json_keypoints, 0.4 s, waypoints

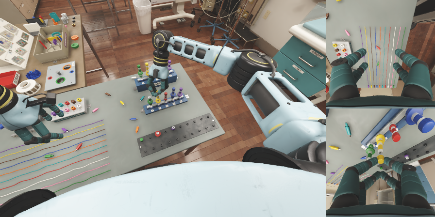R 471 -39 145, -37 23 -90, -52 -85 0, 8, tips 19 -12 129, 19 12 131, -19 4 130, -19 -5 130. L 314 304 253, 0 -1 -100, -98 -19 0, 61, tips 18 38 131, 19 -39 131, -19 -38 131, -19 38 131. Base. Head -10 60. Camera 119 -10 608, 49 -9 -87, -17 -99 0
{"right": {"points": [516.3, -66.1, 253.3, 478.7, -27.2, 145.3, 464.2, -50.9, 145.4], "thumb": [18.9, -11.5, 129.3], "index": [18.6, 12.5, 131.0], "middle": [-18.6, 3.9, 129.9], "ring": [-18.6, -5.4, 129.8]}, "left": {"points": [314.0, 304.8, 373.1, 274.4, 296.7, 253.1, 353.7, 311.6, 253.1], "thumb": [18.3, 38.3, 131.2], "index": [18.6, -38.5, 130.9], "middle": [-18.6, -38.3, 131.1], "ring": [-18.6, 38.2, 131.3]}, "base": [0.0, 0.0, 0.000], "head": [-0.173, 1.050]}

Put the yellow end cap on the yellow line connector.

{"right": {"points": [514.7, -65.9, 244.1, 476.2, -31.1, 135.5, 465.8, -48.2, 135.5], "thumb": [18.9, 12.5, 116.2], "index": [18.6, -27.5, 101.0], "middle": [-18.6, -31.6, 99.9], "ring": [-18.6, 30.2, 100.8]}, "left": {"points": [314.1, 305.1, 373.0, 274.5, 296.9, 253.1, 353.7, 311.8, 252.9], "thumb": [18.3, 38.2, 131.2], "index": [18.6, -38.2, 130.9], "middle": [-18.6, -38.8, 130.6], "ring": [-18.6, 38.2, 131.2]}, "base": [-0.2, -0.2, 0.000]}
